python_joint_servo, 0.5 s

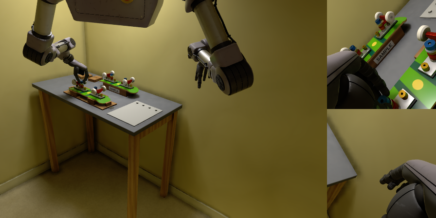R joints -36 30 139 9 -65 24, 306 -329 1006, 0 0 -100, 100 0 0, 96, tips 15 -12 123, 26 105 124, 5 106 125, -16 106 122, -40 102 103. L joints 7 26 84 55 -69 -56, 475 366 879, 0 0 -100, -67 74 0, 11, tips 15 -33 124, 21 -58 125, 5 -60 125, -12 -43 56, -28 -40 51. Torso joints 764. Base. Camera -785 -226 1348, 90 5 -43, 10 -99 8
right.servo_j([-0.622, 0.517, 2.429, 0.164, -1.128, 0.426])
right.gripper.move(0.096)
right.move_thumb(0.015, -0.012, 0.123)
right.move_index(0.026, 0.105, 0.124)
right.move_middle(0.005, 0.106, 0.125)
right.move_ring(-0.016, 0.106, 0.122)
right.move_little(-0.040, 0.102, 0.103)
left.servo_j([0.126, 0.449, 1.467, 0.968, -1.205, -0.974])
left.gripper.move(0.011)
left.move_thumb(0.015, -0.033, 0.124)
left.move_index(0.021, -0.058, 0.125)
left.move_middle(0.005, -0.060, 0.125)
left.move_ring(-0.012, -0.043, 0.056)
left.move_little(-0.028, -0.040, 0.051)
torso.move(0.764)
base.move(0.000, 0.000, 0.000)

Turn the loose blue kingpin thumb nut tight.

right.servo_j([-0.621, 0.516, 2.429, 0.164, -1.129, 0.426])
left.servo_j([-0.015, 0.304, 1.623, 0.376, -0.972, -0.125])
left.gripper.move(0.015)
left.move_thumb(0.015, -0.032, 0.124)
left.move_index(0.022, -0.061, 0.125)
left.move_middle(0.005, -0.063, 0.125)
left.move_ring(-0.012, -0.041, 0.057)
left.move_little(-0.028, -0.039, 0.052)
